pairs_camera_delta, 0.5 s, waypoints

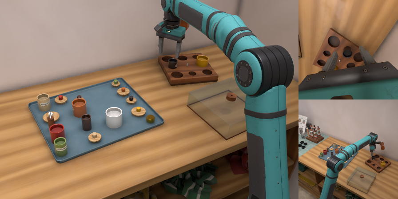R 85 -201 1360, -5 81 59, -88 -32 36, 67. Base. Camera 748, 4 -81 -59

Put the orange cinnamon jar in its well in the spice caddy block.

position x=-165 y=+73 z=-131 rotation rx=+0.9 ry=-14.6 rz=-10.6 | base forward=+0 left=+0 turn_left=+0.0
